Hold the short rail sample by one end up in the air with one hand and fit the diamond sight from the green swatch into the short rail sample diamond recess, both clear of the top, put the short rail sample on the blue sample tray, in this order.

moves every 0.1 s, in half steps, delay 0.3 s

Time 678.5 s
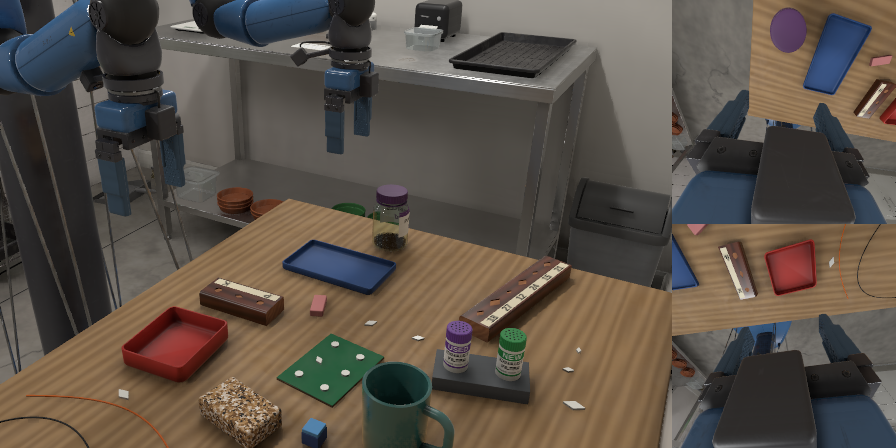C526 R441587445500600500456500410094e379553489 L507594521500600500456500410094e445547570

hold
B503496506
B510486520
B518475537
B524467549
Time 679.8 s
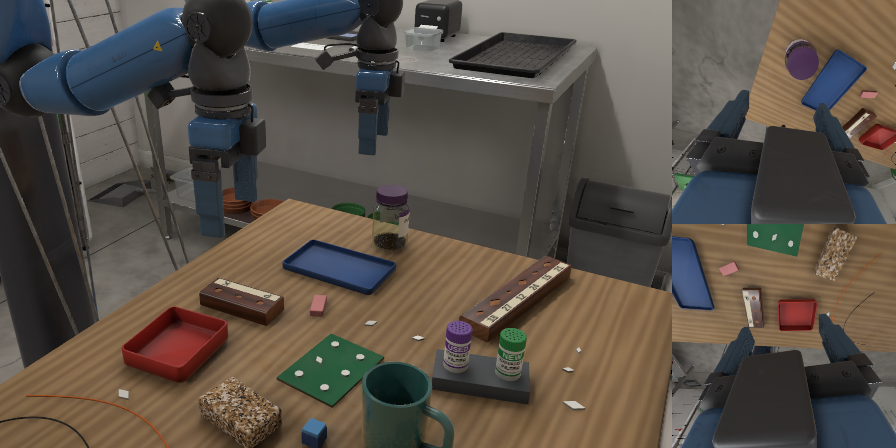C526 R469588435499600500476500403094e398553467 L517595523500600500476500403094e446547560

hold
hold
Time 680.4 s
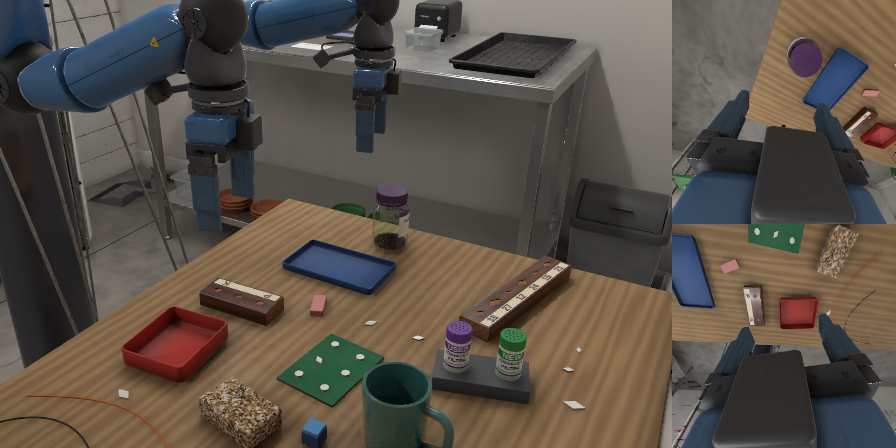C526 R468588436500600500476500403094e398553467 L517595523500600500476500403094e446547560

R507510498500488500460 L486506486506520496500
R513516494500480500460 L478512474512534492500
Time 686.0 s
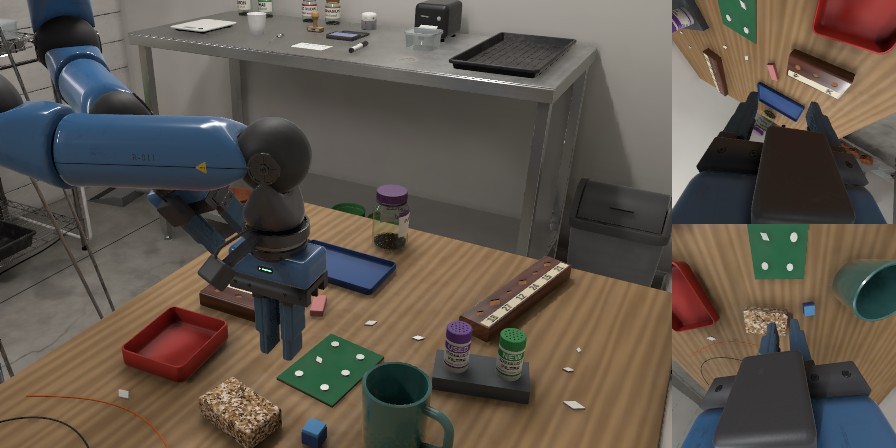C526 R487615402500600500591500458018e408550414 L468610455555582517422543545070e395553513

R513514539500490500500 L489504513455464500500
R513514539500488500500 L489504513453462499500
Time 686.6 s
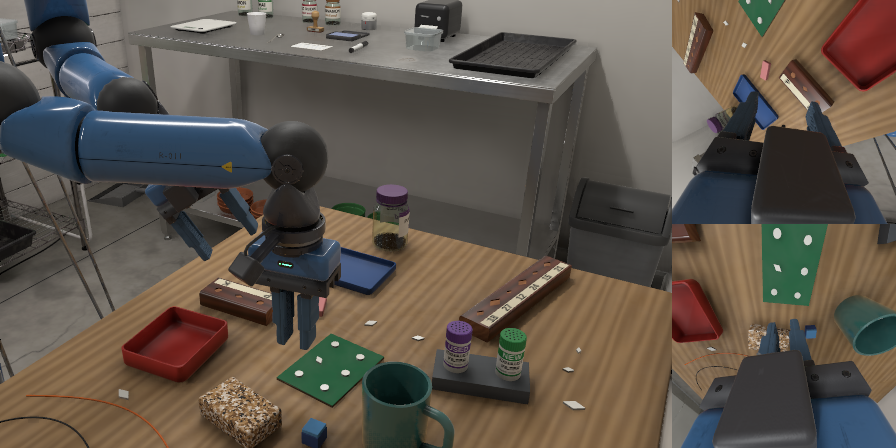C526 R491619413500600500595500468018e412549417 L464611458552585498415552493070e388554525

R513514539501490498500 L491502512453464499500
R513514539500488500500 L491500514453462499500
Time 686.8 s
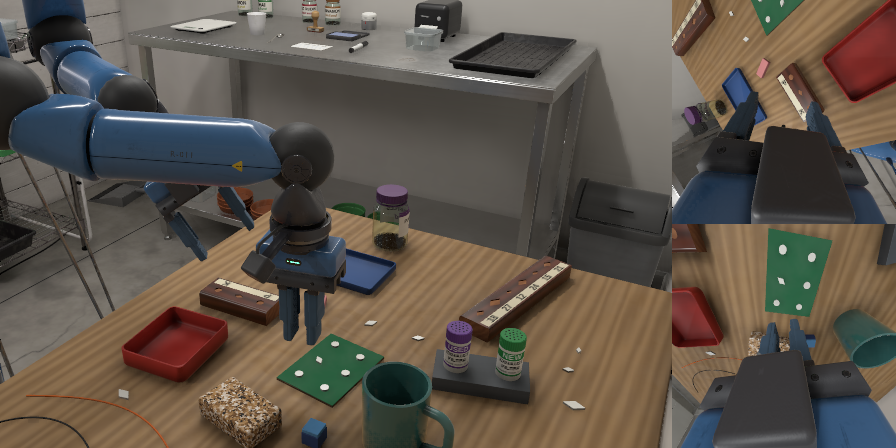C526 R493621418500600500597500474018e415548419 L462611460554584489419548466070e383553532

R512516537500488500500 L491500514455462500500
R512518530500490500500 L491502514455464500500
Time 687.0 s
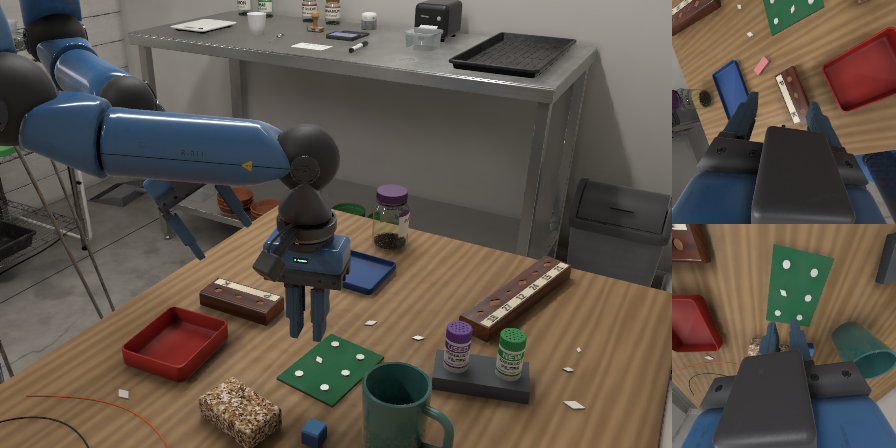C526 R495623422500600500597500478018e417547420 L461611461556581481425540447070e379553536

R509518522500494500500 L491502512455466500500
R504520512 L492510510464472499500
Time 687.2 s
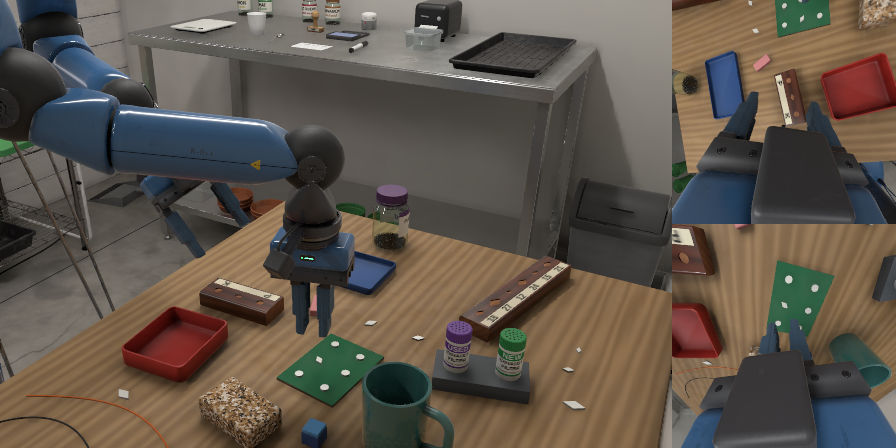C526 R496625427500600500598500482018e419546421 L460611463559577476434529430070e376552540

R500522506502498501500 L495520509473478498500
R499516502 L496522505485488501500
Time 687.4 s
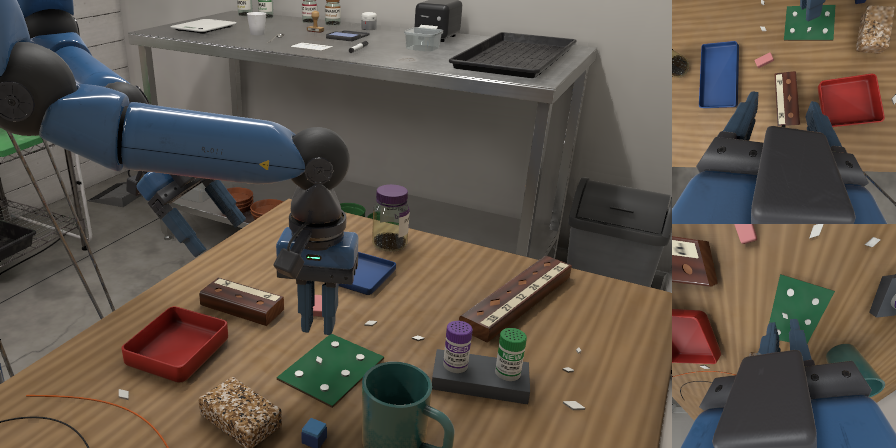C526 R497627429500600499599500485018e421545422 L460612464562574472442519421070e375552541

R501510498 L497518501494496500500
L500510500
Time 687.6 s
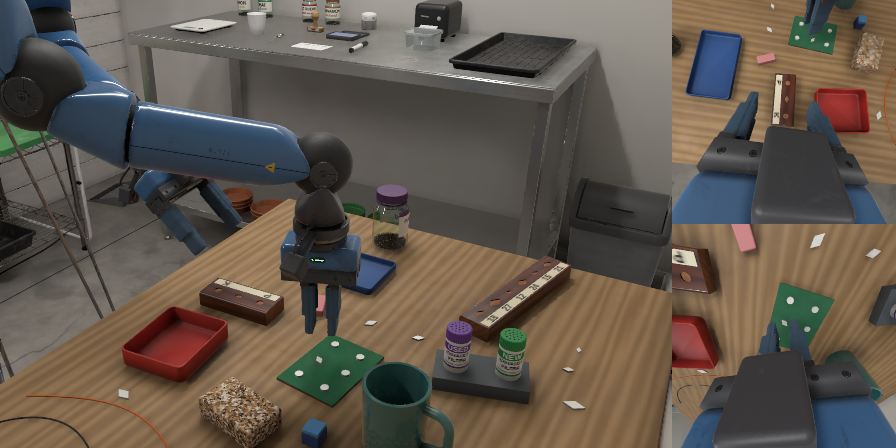C526 R498629431500600499599500486018e422545423 L459613465565569469451507413070e373551544

hold
hold
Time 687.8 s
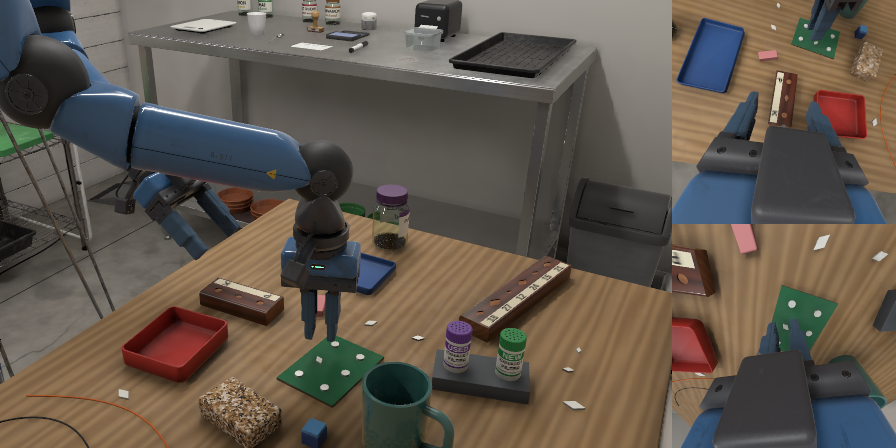C526 R498631431500600500599500487018e424544423 L458616466567567468456500410070e373551544

R499500502
hold
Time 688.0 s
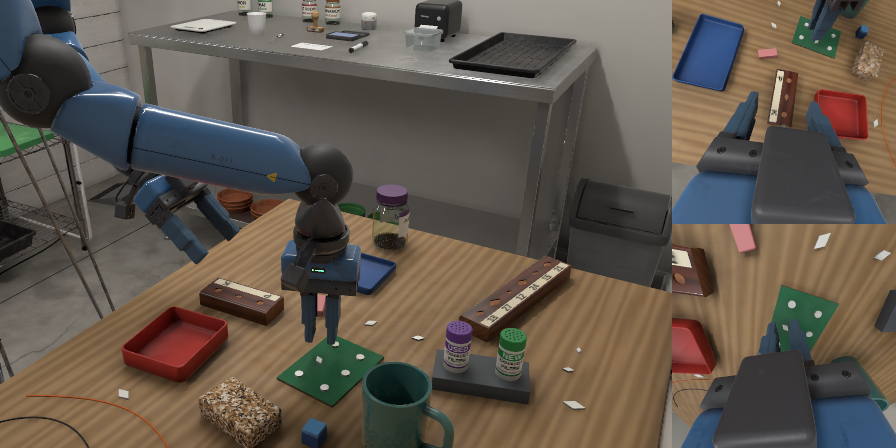C526 R498632431500600500599500487018e424544423 L458617466567567468457500410070e373551544

hold
hold
R499504497 L501508498
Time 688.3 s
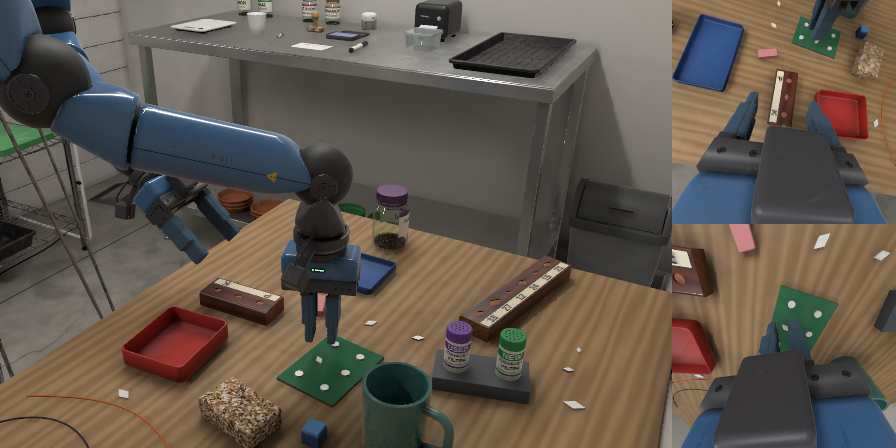C526 R498632431500600500599500487018e424544423 L458617466567567468457500410070e373551544

R499510497500498500500 L499516497
R498518495500496500500 L499530497
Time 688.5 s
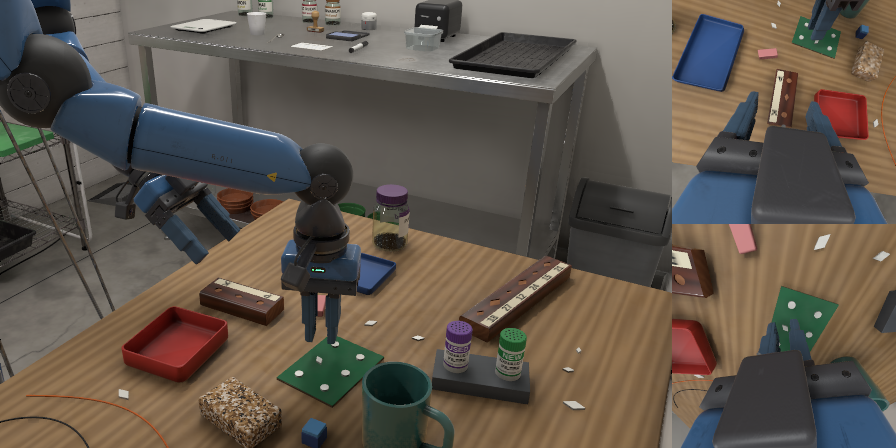C526 R498632431500600500599500487018e424544423 L458617466567567468457500410070e373551544

R498524495500494500500 L499540497
R498524495 L499546497500502500500
